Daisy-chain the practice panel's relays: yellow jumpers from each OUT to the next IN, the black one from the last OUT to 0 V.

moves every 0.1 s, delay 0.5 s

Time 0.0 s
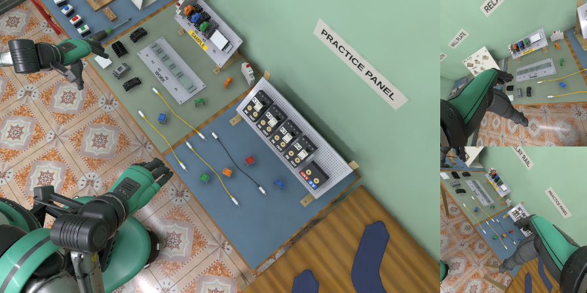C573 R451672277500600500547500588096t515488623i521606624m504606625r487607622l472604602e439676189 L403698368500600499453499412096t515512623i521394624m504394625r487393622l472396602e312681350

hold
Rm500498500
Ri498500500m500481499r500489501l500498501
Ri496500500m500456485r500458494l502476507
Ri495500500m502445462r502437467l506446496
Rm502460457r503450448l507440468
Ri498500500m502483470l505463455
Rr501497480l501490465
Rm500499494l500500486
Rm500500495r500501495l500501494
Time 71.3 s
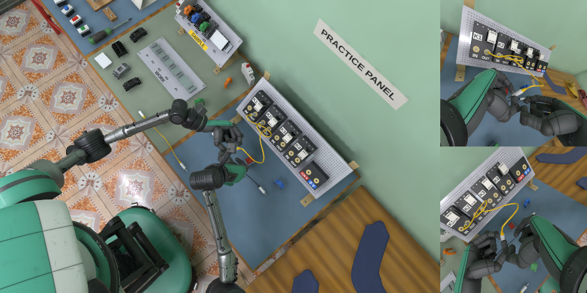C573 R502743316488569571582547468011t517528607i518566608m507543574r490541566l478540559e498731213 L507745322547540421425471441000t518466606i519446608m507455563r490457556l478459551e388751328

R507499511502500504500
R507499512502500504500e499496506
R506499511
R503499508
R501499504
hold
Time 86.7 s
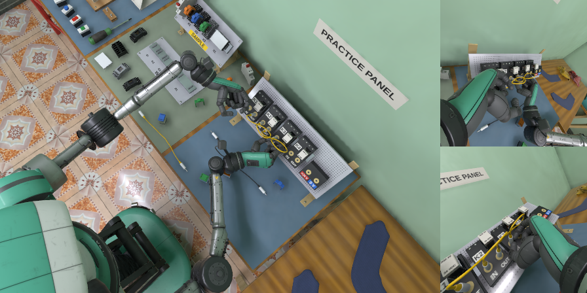C573 R540750333562521575577468445000t516536606i519555608m507545562r490544556l478542551e487737228 L507728345523547415410477462011t517472606i518434608m506457574r490460566l478461559e405723333

L500500500
Ri500493496
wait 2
R500498502t502506498i501494497
Rt501502499i501497499
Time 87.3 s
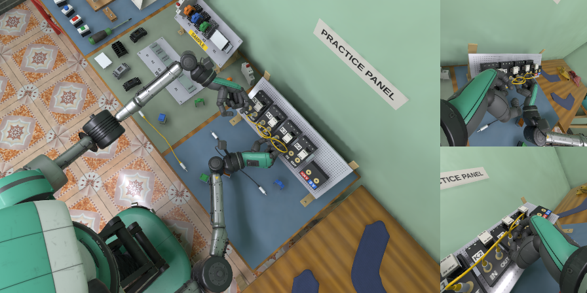C573 R540750333562521575577468445000t517535606i520555608m507545562r490544556l478542551e488738228 L507728345523547415410476462011t517472606i518434608m506457574r490460566l478461559e407724332

Rt500499500i500501500
hold
Rt500498500i499502500
Rt500497500i499503500
Rt500495500i499505500m500500501r500500501
Rt500497500i499507499m500499505r500499502l500499501
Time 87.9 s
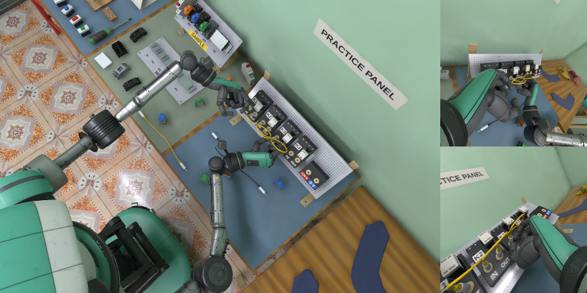C573 R540750333562521576577468445000t516535606i519555608m507545562r490544556l478542551e488737228 L507728345523547415410476462011t517472606i518434608m506457574r490460566l478461559e407724332

Rt501499500i500505499m500499506r500498506l501498505
Ri500502500m500500506r500497507l501499504
Rt501498500i500502500m499500506r500499504l500500504
R498499498i499502500m499499505r500500503l500499504 L494501501502500500500
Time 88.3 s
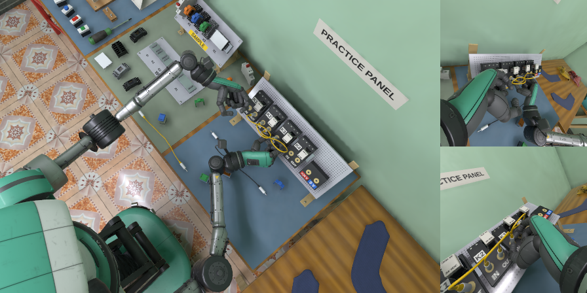C573 R540749334562520576577468445005t516532606i518558608m507545563r490544556l478542551e487737229 L507728345523547415410476462011t517472606i518434608m506457574r490460566l478461559e407724332

R496498495m500499504r500500502l501498503 L487503503504499501500e490512502
R492497489499500500500l501499503 L475506507508499503500
R488496482499499501500r500500502e507509480 L464508510513499504500
R487494474497498504500r500500502e511511469 L456510512515498505500
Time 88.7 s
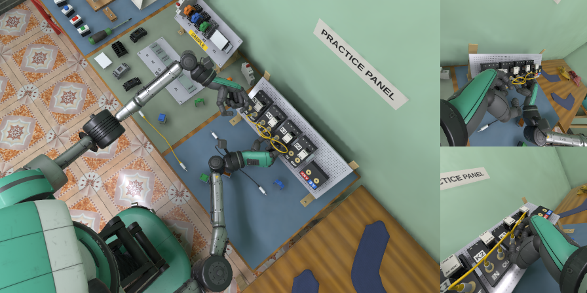C573 R540749334562520576577468445008t517530606i518563608m507544570r490541563l478540555e487737229 L507728345523547415410476462011t517472606i518434608m506457574r490460566l478461559e407724332

R488492467494497507500e515505461 L454511512516498506500
R486492465491496509500r500499500e516498461 L453511512516499506500
R482495468488495511500e513496465 L453511512516499506500
R475499476487494513500e509496475 L453512513516498506500
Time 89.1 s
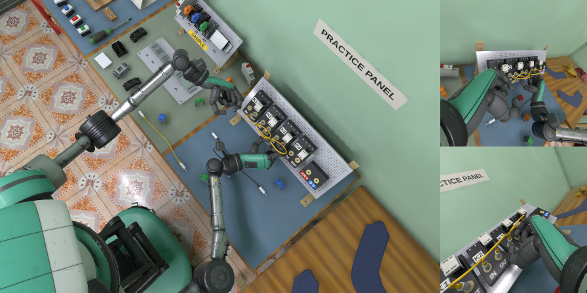C573 R537748329562522576578468446010t517529606i517565608m507543574r490541565l479539559e489739223 L497731349523558422412478458011t517472606i518434608m506457574r490460566l478461559e398731335

R470503484487493513500e505496484 L454512514516498506500
R469505488488494513500e503497491 L454512513516499506500
R469505489488494513500 L454512512516499506500
R468505489487494513500 L454514512515498506500
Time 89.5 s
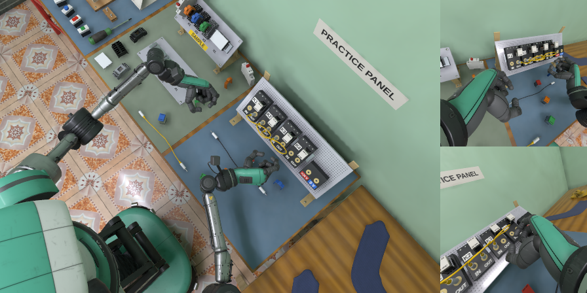C573 R530746315553539575585472454010t517529606i517565608m507543574r490540566l479539560e495740207 L477736355519577439415482450011t517472606i518434608m506457574r490460566l478461559e380737340

R468505489487494513500 L455516512514498506500
R469505489488494512500e504493502 L458521511513499506500
R471505490488494512500e504491503 L460526511512499505500
R478504492490496510500e501496504 L462530511510499504500
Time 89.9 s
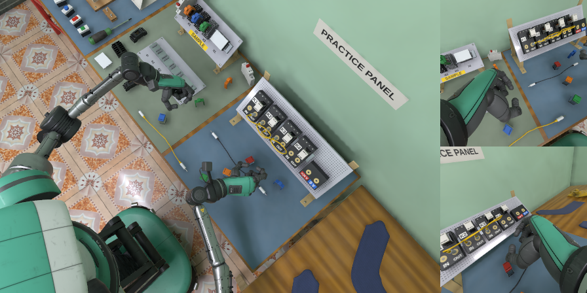C573 R516749308537561571593482467010t517529606i517565608m507543574r490540566l479539560e497739202 L456742361514591461418488444011t517472606i518434608m506457574r490460566l478461559e361738342

R485502495494497506500 L463531510510499504500
R492501498497498503500 L464531509509499504500e462490484
L466529509509499504500e469499481
L473524507507499503500e479506482
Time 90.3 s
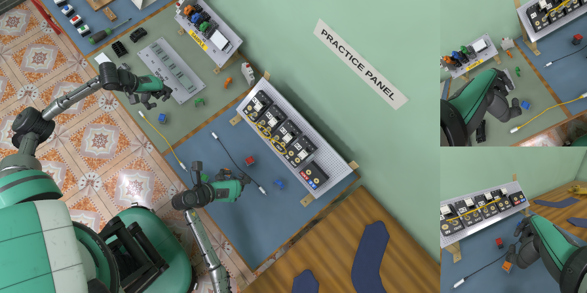C573 R502752303518578560597495478010t517529606i517565608m507543574r490540566l479539560e498737203 L438752367507598481420494440011t517472606i518434608m506457574r490460566l478461559e340736339

L482517504505499502500
L491508502
L497503501
L499501500
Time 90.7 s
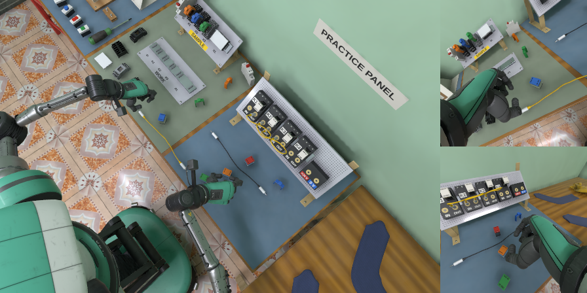C573 R498752302511582556598499481010t517529606i517565608m507543574r490540566l479539560e498737204 L422765372502600496421499438011t517472606i518434608m506457574r490460566l478461559e323732332

hold
hold
L500503499
L500509499
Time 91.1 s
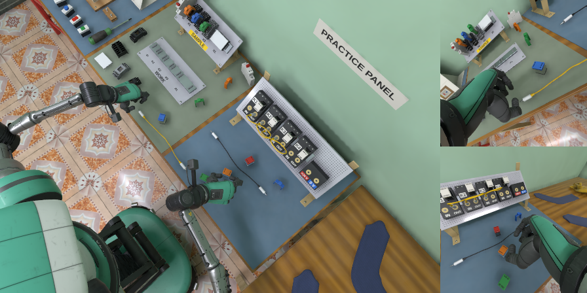C573 R498752302511582556598499481010t517529606i517565608m507543574r490540566l479539560e498737204 L417769374501600500422501438011t517472606i518434608m506457574r490460566l478461559e319735328

L499516499
L499520499500500501500
L499520499
L500518499
L500515499
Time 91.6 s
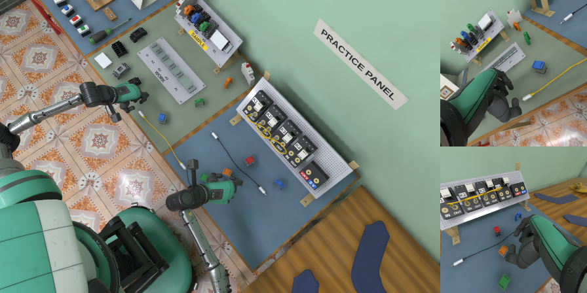C573 R498752302511582556598499481010t517529606i517565608m507543574r490540566l479539560e498737204 L417770374500600500422500438011t517472606i518434608m506457574r490460566l478461559e319735328

L500512499
L500509500
L500505500
L499505499
